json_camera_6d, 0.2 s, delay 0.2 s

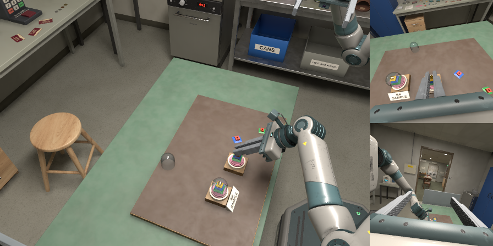R 383 -303 848, -45 72 -53, -89 -35 28, 128. L 185 93 1031, -64 28 72, 39 -69 61, 11. Camera 947, -2 -67 -74
{"right": {"position": [0.383, -0.303, 0.848], "rotation": [-0.012, -0.603, -0.797, -0.894, -0.351, 0.279], "gripper": 0.128}, "left": {"position": [0.185, 0.093, 1.031], "rotation": [-0.667, -0.666, -0.334, 0.387, -0.692, 0.609], "gripper": 0.011}}

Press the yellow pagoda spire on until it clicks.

{"right": {"position": [0.383, -0.303, 0.848], "rotation": [-0.011, -0.603, -0.798, -0.894, -0.352, 0.279], "gripper": 0.128}, "left": {"position": [0.186, 0.102, 1.040], "rotation": [-0.669, -0.665, -0.331, 0.387, -0.693, 0.608], "gripper": 0.007}}
